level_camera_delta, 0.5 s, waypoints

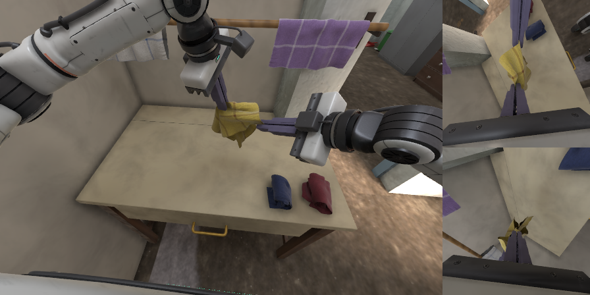R 110 289 329, -52 53 67, -37 57 -73, 2. L 5 263 389, 22 92 33, -37 39 -84, 3. Base. Head 6 49. Camera 1358, 0 75 66, 100 0 0

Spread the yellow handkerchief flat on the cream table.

R515465504504499473498 L494504503499498493502 B500500500
